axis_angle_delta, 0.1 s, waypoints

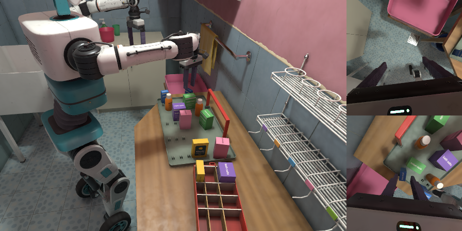R 578 -171 112, -1 0 -100, -100 -2 1, 44. L 521 258 226, 0 0 -100, 0 -100 0, 128. Base. Camera -160 -888 687, 52 60 -61, 76 -65 2

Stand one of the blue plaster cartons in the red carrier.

right position: 0.5 0.3 -0.5; rotation: 0.01 -0.66 -0.75 1.0
left position: 0.0 -0.1 -0.1
base: 0.0 0.0 0.0
